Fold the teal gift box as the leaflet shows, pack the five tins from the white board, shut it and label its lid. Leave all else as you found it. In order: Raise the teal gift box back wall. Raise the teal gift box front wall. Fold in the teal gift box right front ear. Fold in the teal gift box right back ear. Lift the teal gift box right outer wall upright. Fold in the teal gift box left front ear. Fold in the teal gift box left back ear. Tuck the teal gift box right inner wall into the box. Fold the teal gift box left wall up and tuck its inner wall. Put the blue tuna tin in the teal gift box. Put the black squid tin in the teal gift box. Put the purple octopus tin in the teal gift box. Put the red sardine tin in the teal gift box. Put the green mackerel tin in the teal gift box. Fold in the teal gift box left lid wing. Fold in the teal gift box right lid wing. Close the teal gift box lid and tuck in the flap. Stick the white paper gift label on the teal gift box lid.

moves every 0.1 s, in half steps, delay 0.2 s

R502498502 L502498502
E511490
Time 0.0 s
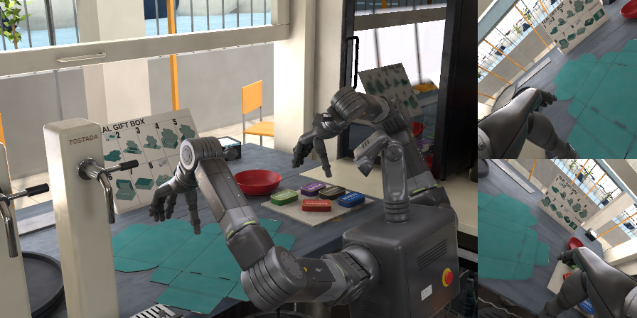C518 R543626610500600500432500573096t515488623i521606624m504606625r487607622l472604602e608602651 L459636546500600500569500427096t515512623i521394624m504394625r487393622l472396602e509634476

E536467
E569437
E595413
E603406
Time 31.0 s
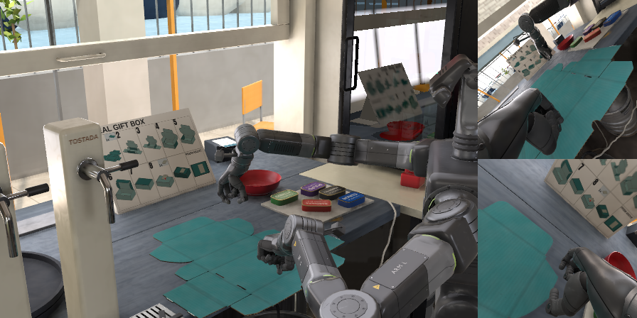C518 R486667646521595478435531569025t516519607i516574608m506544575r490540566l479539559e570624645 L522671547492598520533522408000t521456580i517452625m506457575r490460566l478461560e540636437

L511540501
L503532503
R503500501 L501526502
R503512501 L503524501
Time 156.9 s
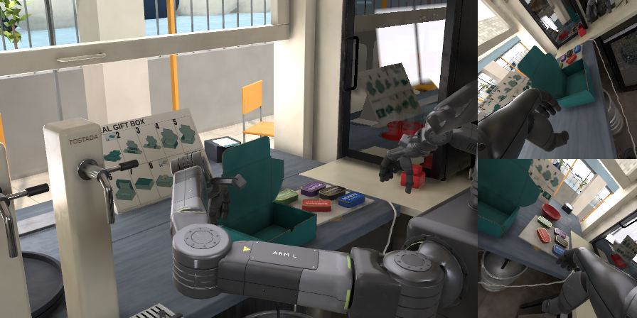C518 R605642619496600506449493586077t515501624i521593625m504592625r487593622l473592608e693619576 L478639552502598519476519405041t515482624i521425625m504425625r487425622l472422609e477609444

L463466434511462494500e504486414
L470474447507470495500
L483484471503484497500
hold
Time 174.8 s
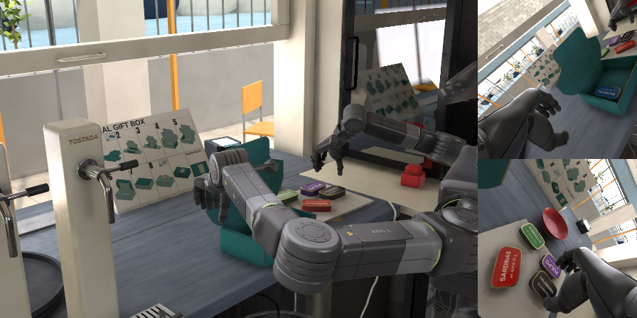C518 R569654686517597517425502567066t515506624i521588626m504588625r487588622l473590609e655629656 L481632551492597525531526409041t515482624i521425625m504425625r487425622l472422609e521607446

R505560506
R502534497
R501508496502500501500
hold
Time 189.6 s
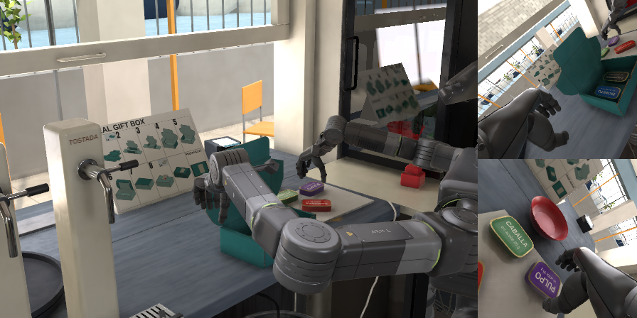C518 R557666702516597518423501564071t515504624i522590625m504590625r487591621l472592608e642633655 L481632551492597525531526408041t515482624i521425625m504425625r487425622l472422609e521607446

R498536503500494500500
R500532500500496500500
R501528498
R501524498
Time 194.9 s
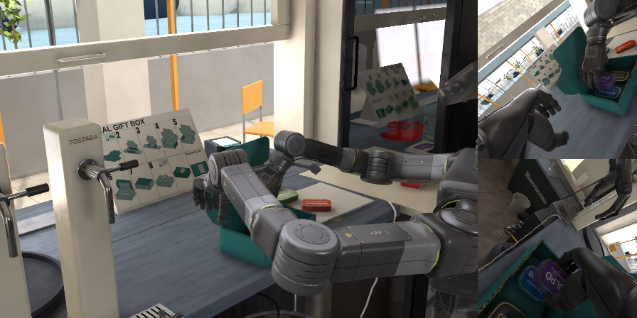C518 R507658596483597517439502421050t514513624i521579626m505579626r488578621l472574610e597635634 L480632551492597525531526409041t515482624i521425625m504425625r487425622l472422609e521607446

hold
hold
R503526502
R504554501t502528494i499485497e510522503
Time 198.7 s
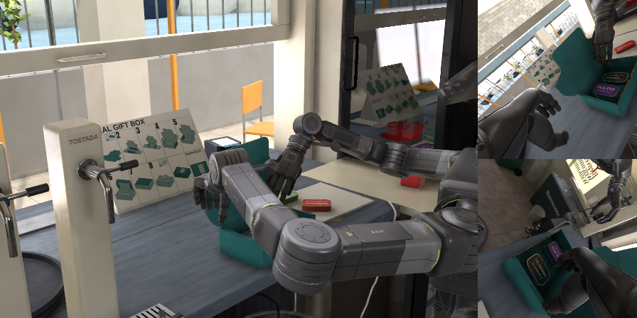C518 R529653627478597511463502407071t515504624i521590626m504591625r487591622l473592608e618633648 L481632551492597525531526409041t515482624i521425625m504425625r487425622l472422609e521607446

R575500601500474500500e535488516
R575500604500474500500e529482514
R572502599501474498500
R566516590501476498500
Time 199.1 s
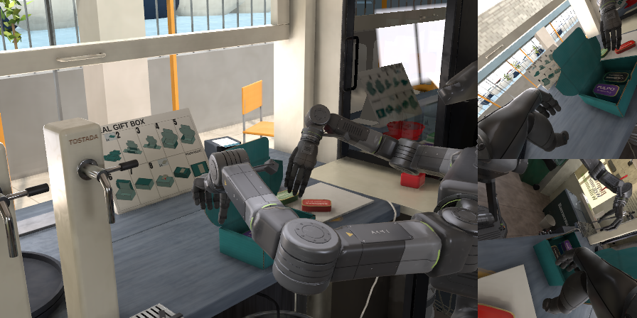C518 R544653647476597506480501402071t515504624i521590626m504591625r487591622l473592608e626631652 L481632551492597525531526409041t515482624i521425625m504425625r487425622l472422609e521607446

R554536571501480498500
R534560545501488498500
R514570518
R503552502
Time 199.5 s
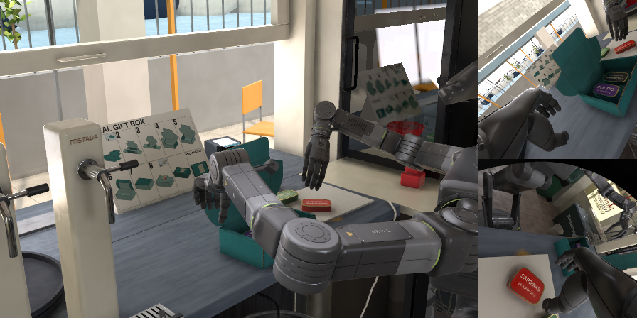C518 R556658664475597502495501400071t515504624i521590626m504591625r487591622l473592608e629631653 L481632551492597525531526409041t515482624i521425625m504425625r487425622l472422609e521607446

hold
R502500497
hold
hold
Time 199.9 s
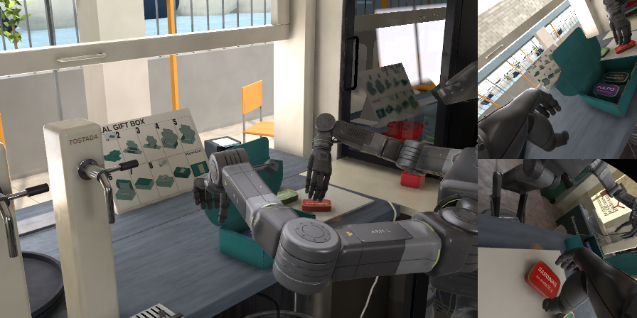C518 R556667666476597502496502400071t515504624i521590626m504591625r487591622l473592608e630634653 L481632551492597525531526408041t515482624i521425625m504425625r487425622l472422609e521607446

R502514497
R504528495
R504536495
R502530497
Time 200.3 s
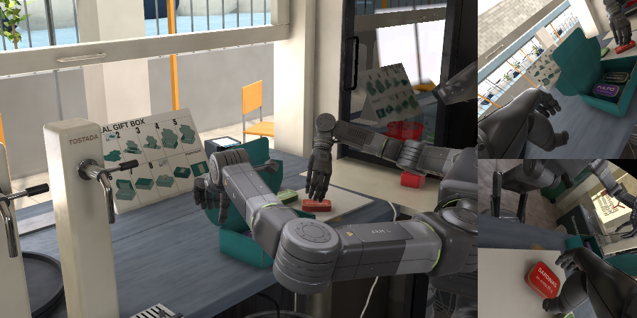C518 R557668665476597503496502400071t515504624i521590626m504591625r487591622l473592608e630635652 L481632551492597525531526409041t515482624i521425625m504425625r487425622l472422609e521607446

R502528497
R502526497
R501516498
hold
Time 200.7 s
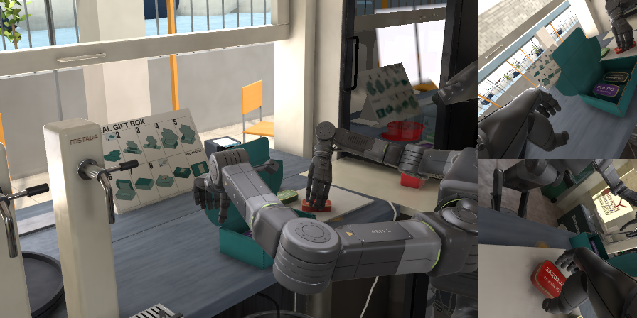C518 R557675665476597503496502400071t515504624i521590626m504591625r487591622l473592608e631638652 L481632551492597525531526409041t515482624i521425625m504425625r487425622l472422609e521607446

hold
hold
Rt500505500i500496500m500494500r500494500l500495501
Rt500511500i500490500m500489500r500489500l500489501
Rt500512500i500489500m500488500r500488500l500488501
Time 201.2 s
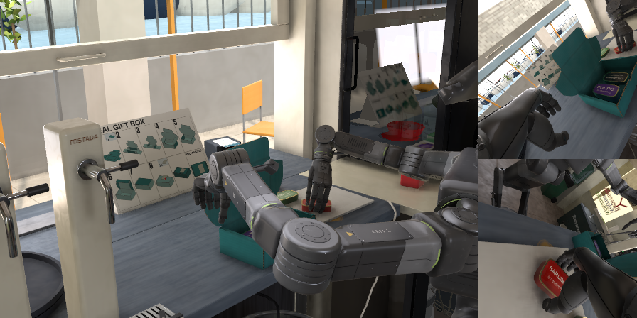C518 R557676665476597502496502400070t515504624i521590626m504590625r487590622l473591608e631638652 L481632551492597525531526409041t515482624i521425625m504425625r487425622l472422609e521607446

Rt500511500i500489500m500488500r500488500l499492499
Rt500498500i500489500r500489500l499492499
Rt500507499i500497499m500499499r500499500l500499500
Rt501520497i499495499m500499499r500501500
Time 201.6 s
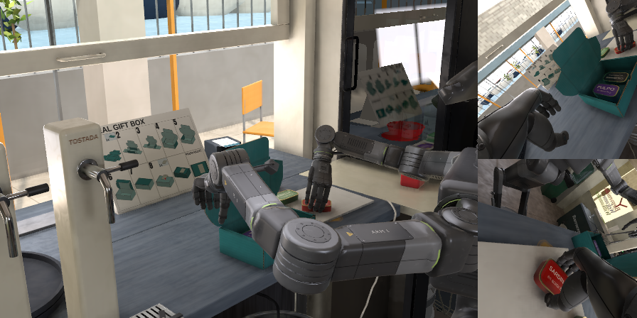C518 R557676665476597502496502400053t515511625i521579626m504578626r487576622l472578609e631638652 L481632551492597525531526409041t515482624i521425625m504425625r487425622l472422609e521607446

Rt502532494i499493498m500499499r500504500
Rt501527495i499490499m500495499r501497499
Rt501526495i500484498m500490499l500497500
Rt500525495m500489498
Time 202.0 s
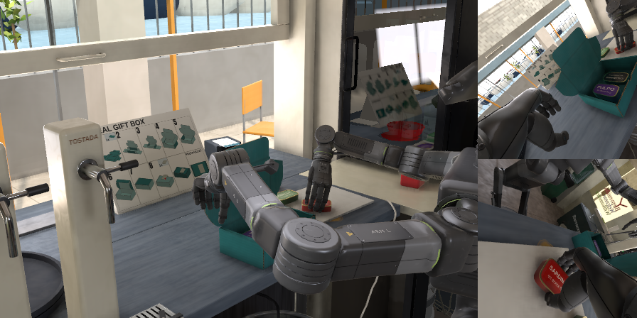C518 R557676665476597503496502400051t516515624i521582625m504581625r487579622l473578609e631638652 L481632551492597525531526408041t515482624i521425625m504425625r487425622l472422609e521607446

hold
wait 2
R503460500
R501422498
R501396496e491454509
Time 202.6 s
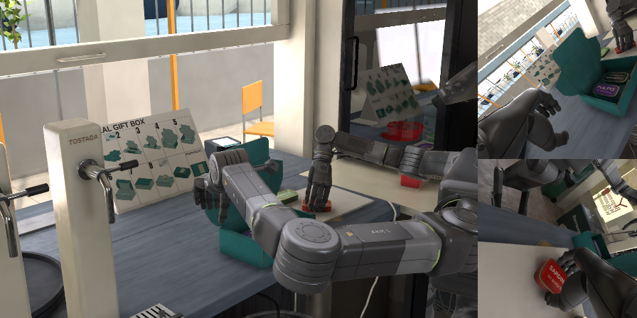C518 R557675665476597503496502400050t516515624i521580625m504579625r488578621l473575609e631638652 L481632551492597525531526408041t515482624i521425625m504425625r487425622l472422609e521607446

R497400488500502500500
R480418463500512500500
R458440435500522500500
R443468412500528500500
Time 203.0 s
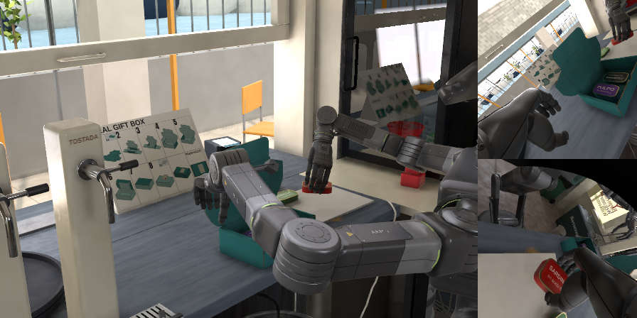C518 R555656663476597503493502400050t516514624i521580625m504579625r488578621l473575609e629630653 L481632551492597525531526408041t515482624i521425625m504425625r487425622l472422609e521607446

R437486403500532500500t499526494i500485498m501491498r500497500
R435498399499534502500e486516492
R435500399499534502500e475512490
R435498399499534502500e468508487
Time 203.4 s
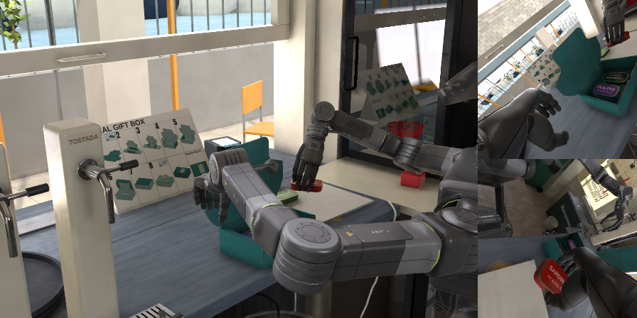C518 R543653645478597509472502404050t515514624i521580625m504579625r487578622l473575609e627633652 L481632551492597525531526409041t515482624i521425625m504425625r487425622l472422609e521607446

R435500399499534502500
R435500399499534502500
R437502403500532500500
R448514418502526501500
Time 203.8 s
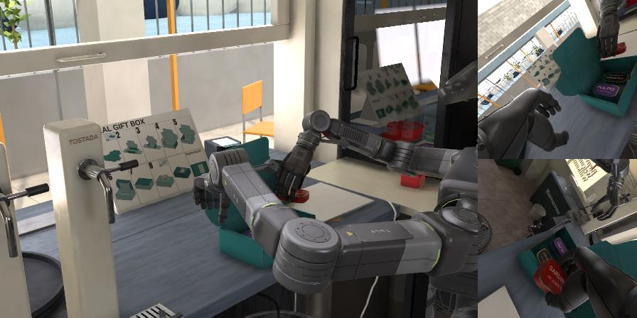C518 R530653625480597513451502413050t515514624i521580625m504579625r487578622l473575609e619634649 L481632551492597525531526408041t515482624i521425625m504425625r487425622l472422609e521606446

R462528440500520503500
R482526470
R495510489499504502500
hold
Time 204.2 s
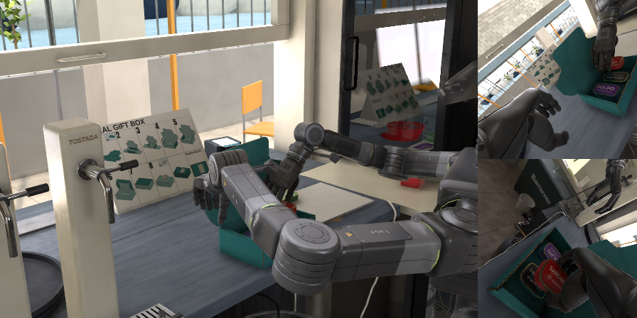C518 R522657612482597516439502421050t515514624i521580625m504579625r487578622l473575609e612637645 L480632550492597525531526409041t515482624i521425625m504425625r487425622l472422609e521606446

hold
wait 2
R504498501
R505498504
hold
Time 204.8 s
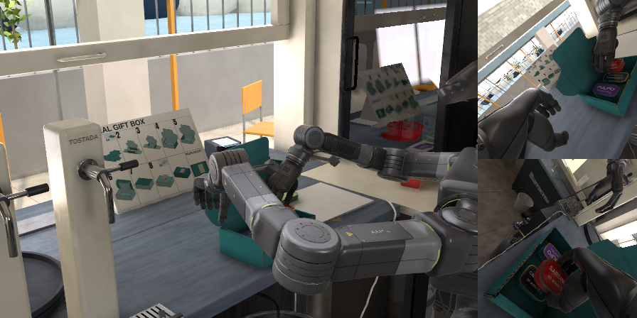C518 R522658612482597516439502421050t515514624i521580625m504579625r487578622l473575609e612637645 L481632551492597525531526409041t515482624i521425625m504425625r487425622l472422609e521606446

hold
hold
R503526500
R503554500
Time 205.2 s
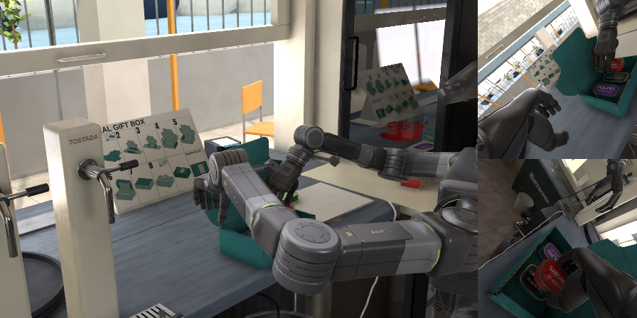C518 R522658613482597516439502421050t515514624i521580625m504579625r487578622l473575609e613637645 L481632551492597525531526409041t515482624i521425625m504425625r487425622l472422609e521606446

R504568501
R503556502
R504540501e510516500
R503524500e506506502
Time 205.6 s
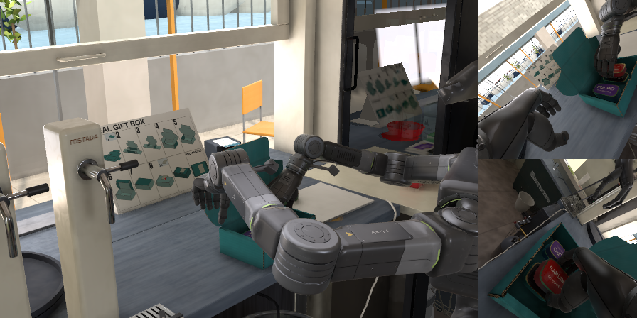C518 R522668613482597516439502421050t515514624i521580625m504579625r487578622l473575609e615643644 L481632551492597525531526409041t515482624i521425625m504425625r487425622l472422609e521606446

R503510500t501526495r500496499
hold
hold
Rt500514498i500493499m500495499r500498500
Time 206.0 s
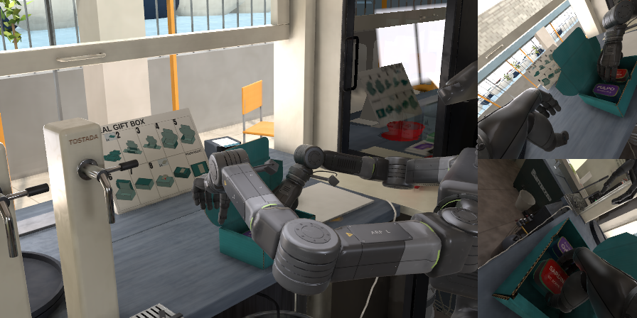C518 R522672613482597516439502421050t515514624i521580625m504579625r487578622l473575609e616643644 L481632551492597525531526409041t515482624i521425625m504425625r487425622l472422609e521607446

Rt500501500i500500501m500500501r500500501
Rt500499500i500501500m500501500r500501500l500501500
Rt500499500i500502500m500502500r500502500l500502500
Rt500499500i500502500m500502500r500503500l500503500
Rt500498500i500503500m500503500r500503500l500504500
Rt500493500i500506500m500506500r500507500l501509500
Rt500494500i500504500m500504500
Rt500497500i500502500
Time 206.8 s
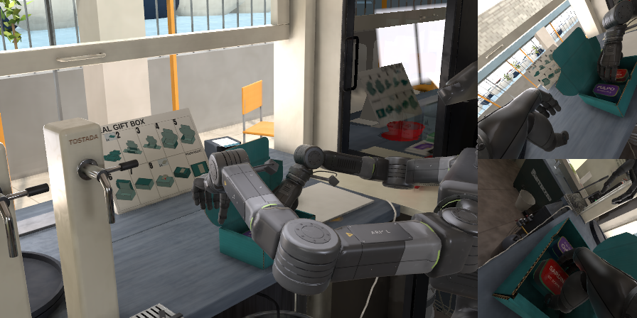C518 R522673613482597516439502421058t515511624i521584626m504583626r487582622l473579610e616643644 L481632551492597525531526409041t515482624i521425625m504425625r487425622l472422609e521607446

Rl500502500
Rl499503500
hold
hold
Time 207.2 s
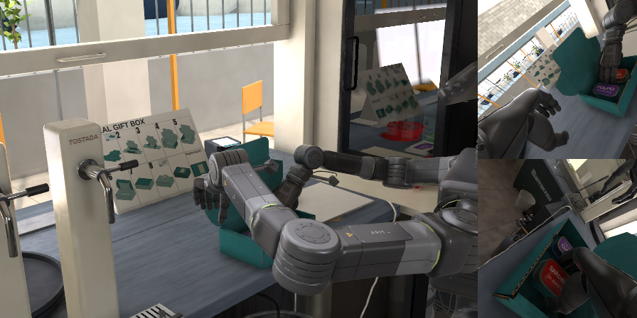C518 R522673613482597516439502421065t515507624i521587626m504586626r487587622l473588609e616643644 L481632551492597525531526409041t515482624i521425625m504425625r487425622l472422609e521607446

R503460500t500497500i500502500m500503500r500503500l500503499
R504422501500502500500
R510396507499506502500
R520406517497514500500
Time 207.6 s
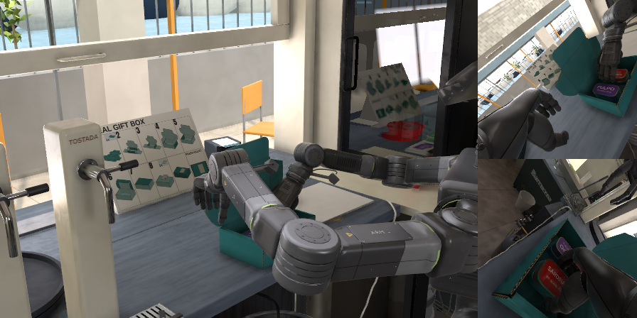C518 R522666613482597516439502421069t515505624i521589626m504588626r487589622l472591609e615640645 L481632551492597525531526409041t515482624i521425625m504425625r487425622l472422609e521607446

R544434544490532500500
R570468570486548499500m500501500
R588492590483560500500
R590496590483562500500
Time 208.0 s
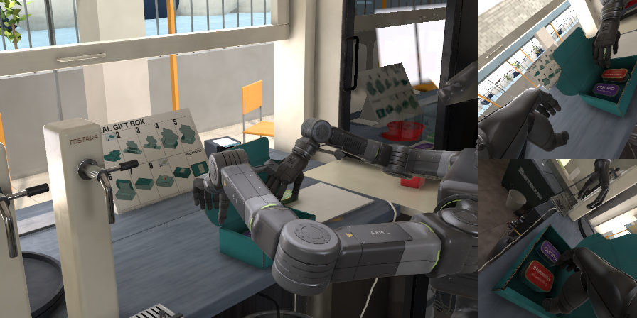C518 R529653620485598514425498434070t515504624i521589626m504589626r487590622l472592608e622636650 L480632550492596525531526409041t515482624i521425625m504425625r487425622l472422609e521607446

R589500589483564500500e617490525
R587498588483564500500
R579498589483564500500
R568498591481564499500
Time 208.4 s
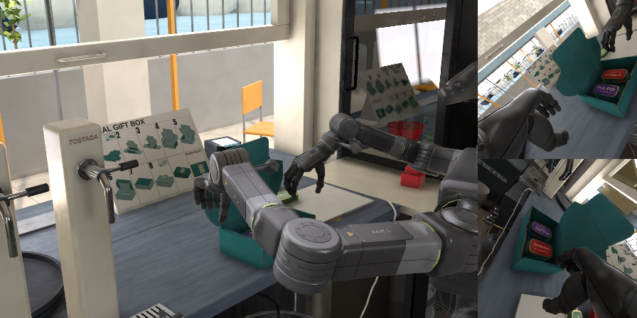C518 R547652638489599508404492473071t515504624i521589626m504590626r487590622l472592608e646634655 L481632551492597525531526409041t515482624i521425625m504425625r487425622l472422609e521607446

R536500593481564499500
R502500596483562500500
R461500595484560498500
R432500594486558499500
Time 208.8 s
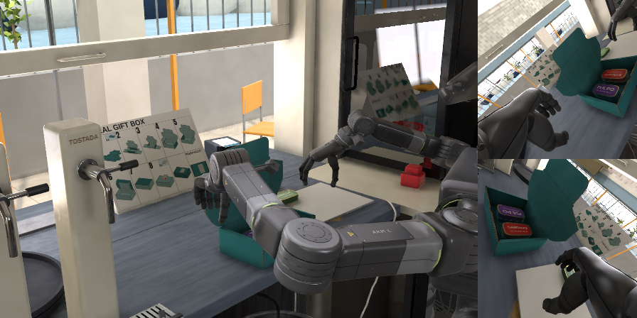C518 R555653656491600499402491516071t515504624i521589626m504590626r487590622l472592608e657632656 L481632551492597525531526409041t515482624i521425625m504425625r487425622l472422609e521607446

R415500587486556499500
R415502584487554501500
R423516575488548499500
R437536563493540500500e423496484
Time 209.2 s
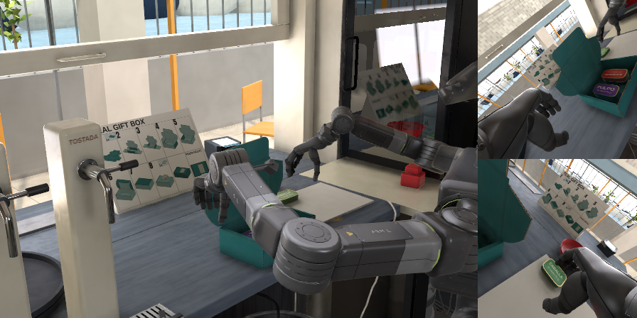C518 R540653674490599492415496553071t515504624i521589626m504590626r487590622l472592608e639634655 L480632551492597525531526408041t515482624i521425625m504425625r487425622l472422609e521607446

R462560539496526499500e456510486
R484568515
R497552500
hold
